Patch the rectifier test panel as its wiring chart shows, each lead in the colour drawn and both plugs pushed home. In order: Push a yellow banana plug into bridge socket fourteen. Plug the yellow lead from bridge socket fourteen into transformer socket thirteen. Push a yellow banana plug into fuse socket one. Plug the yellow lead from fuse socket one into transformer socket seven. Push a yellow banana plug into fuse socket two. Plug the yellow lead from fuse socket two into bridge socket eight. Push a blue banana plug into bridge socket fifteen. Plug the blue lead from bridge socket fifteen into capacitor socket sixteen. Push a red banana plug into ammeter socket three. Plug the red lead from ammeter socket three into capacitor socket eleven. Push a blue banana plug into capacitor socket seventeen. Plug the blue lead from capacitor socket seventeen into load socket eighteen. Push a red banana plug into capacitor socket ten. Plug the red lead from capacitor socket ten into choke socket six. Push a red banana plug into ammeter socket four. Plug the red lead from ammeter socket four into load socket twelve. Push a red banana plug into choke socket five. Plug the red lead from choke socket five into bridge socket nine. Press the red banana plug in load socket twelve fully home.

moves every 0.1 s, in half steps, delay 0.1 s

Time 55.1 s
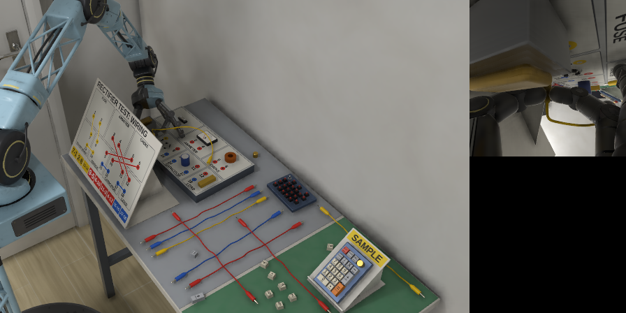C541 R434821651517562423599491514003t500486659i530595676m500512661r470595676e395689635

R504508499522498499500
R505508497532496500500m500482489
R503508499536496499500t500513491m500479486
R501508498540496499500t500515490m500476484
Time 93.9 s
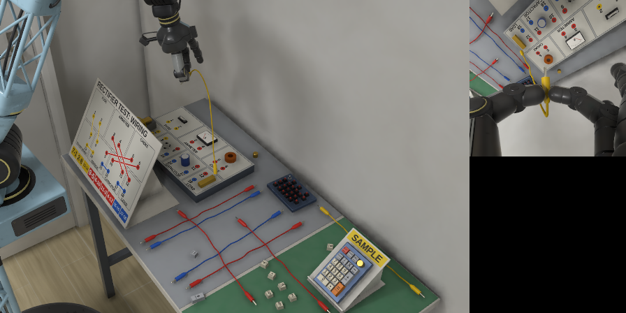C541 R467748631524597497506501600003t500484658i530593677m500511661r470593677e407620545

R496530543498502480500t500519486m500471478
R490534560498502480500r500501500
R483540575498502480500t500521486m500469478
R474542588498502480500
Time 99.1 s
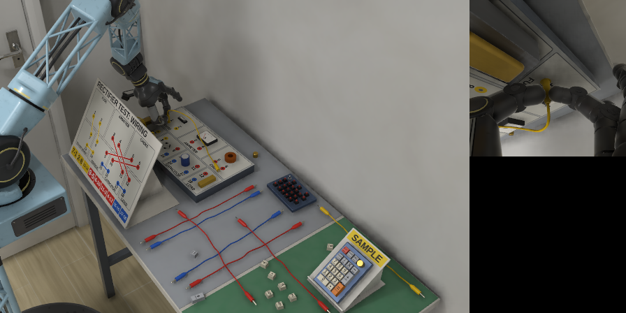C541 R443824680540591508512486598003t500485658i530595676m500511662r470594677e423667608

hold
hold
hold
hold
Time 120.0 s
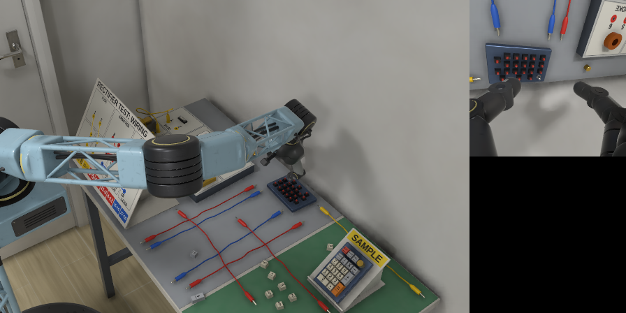C541 R542803589495591542434465567073t500451676i530623659m500547678r470623659e470708478

R593532436509490480500e499564472
R590536439508492482500e502566482
R584540444508494484500e505568491
R575546453506496487500
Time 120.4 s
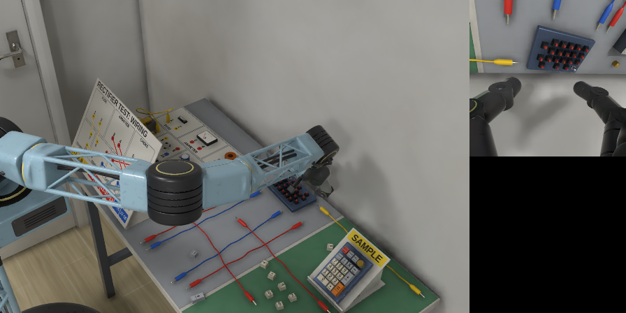C541 R561810576502588548426469560073t500451676i530623659m500547678r470623659e471722475

R565550463503498491500
R550550477
R535552489499500496500
R520542498
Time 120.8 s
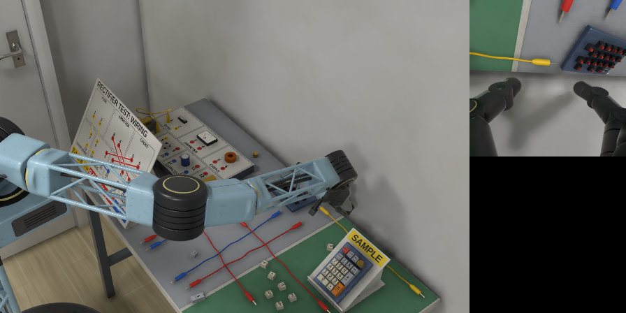C541 R574821569505586550423472557073t500451676i530623659m500547678r470623659e473733479

R508522501
hold
hold
R500498500500500500500
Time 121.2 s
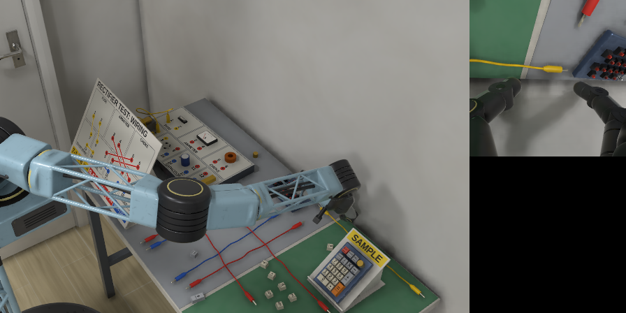C541 R575824569506586550423472557073t500451676i530623659m500547678r470623659e473734480

R499500502
R501506504
R503516511
R506524513
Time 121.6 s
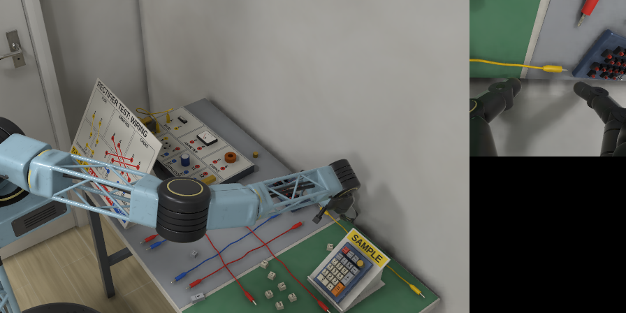C541 R575825569506586550423472557073t500451676i530623659m500547678r470623659e474735481

R506526515
R503524505
R498518499
R490512492
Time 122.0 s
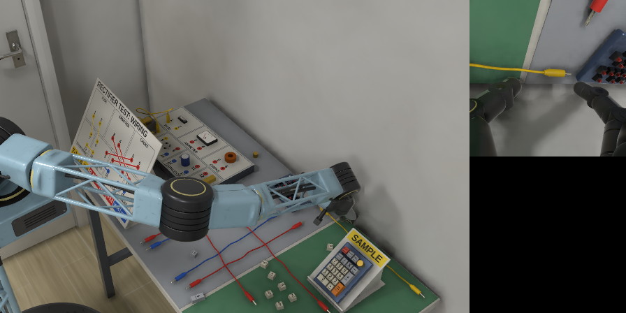C541 R576829571506586550423472557072t500452676i530623659m500547678r470623659e474738483

R483512488e492510478
R475512481
R470510477
R465510473
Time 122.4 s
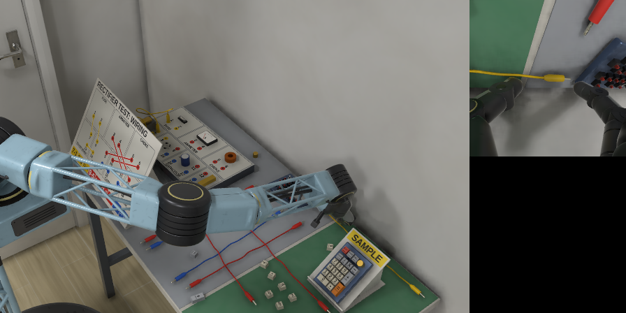C541 R573829569508586550422474557071t500453675i530623659m500547678r470623659e472737477

R465510473t500497501
R465510473
R465510473
R465510473
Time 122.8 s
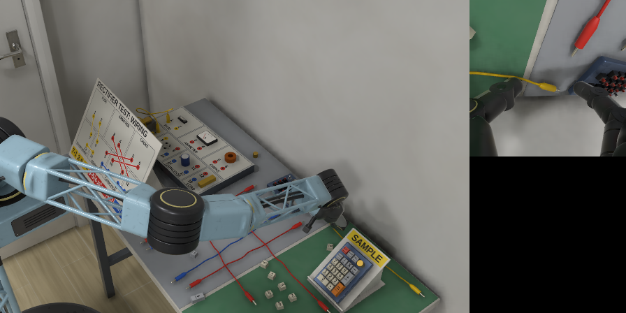C541 R567829564508586550422474557071t500453675i530623659m500547678r470623659e469734469

R468508477t500496501
R476500483
R487488494
R497468503e499490497
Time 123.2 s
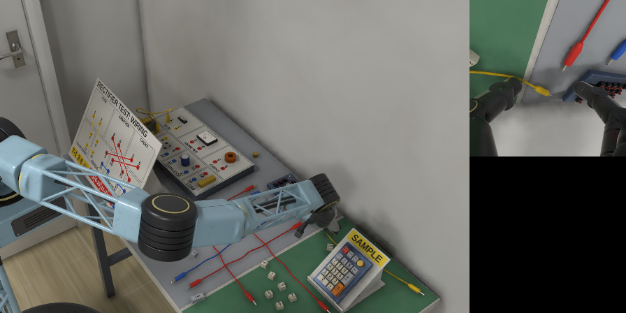C541 R561829560507586550422474557073t500451676i530623659m500547678r470623659e466732464

R496446511t500499500e497476497
R494448511t500501499
R496472507t500502499
R499492504
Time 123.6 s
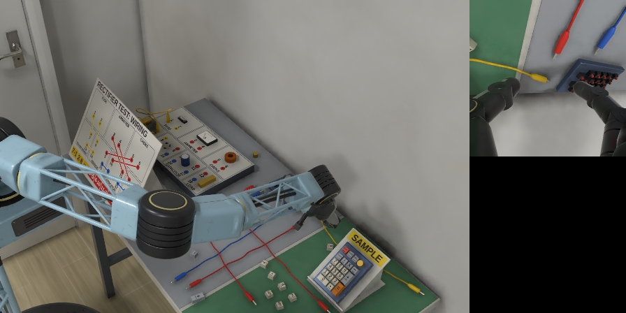C541 R561820562507586550423473557074t500450676i530623659m500547678r470623659e466727464

Rt500501500
hold
hold
hold
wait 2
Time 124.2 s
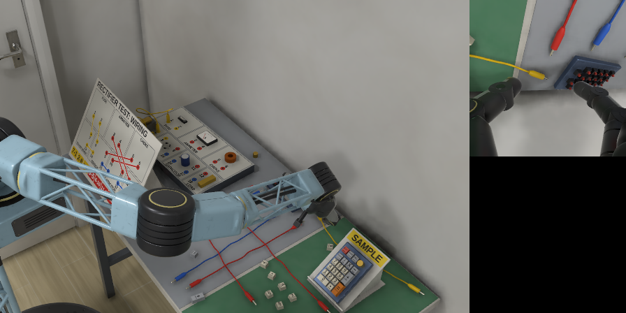C541 R561820562506586550423472557072t500451676i530623659m500547678r470623659e466727464

hold
R505506504499486497500t500504495i500502498m500496495r500502498
R508514507498474493500t500507490m500492490
R510520514499466491500t500510485m500490485
R510518514501466492500t500510486m500491487
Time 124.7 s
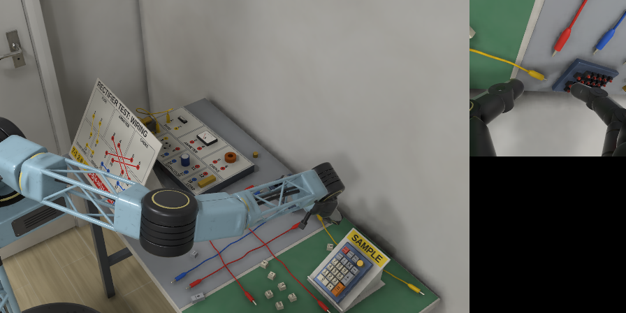C541 R562822563502587550414476545056t500459667i530622659m500538668r470622659e468731467

R509516516501466492500t500509491m500491493
R512518515501466492500m500491497
R510520514501466492500m500490499
R512520515501470492500t500502500m500494499e513536536
